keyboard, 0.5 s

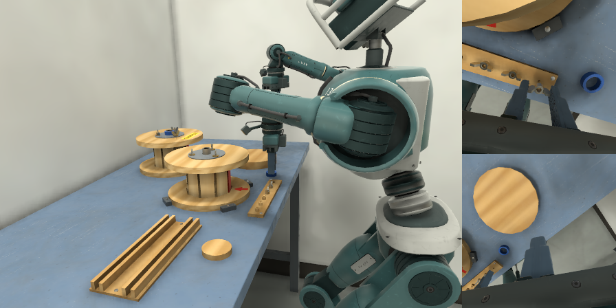R 170 205 1355, 0 100 0, 73 0 68, 0. L 118 363 1067, -1 100 0, 22 0 98, 31. Base. Camera 424, -1 28 96, 100 5 0

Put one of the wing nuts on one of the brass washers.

L> a47 r80 s1 q46 x31
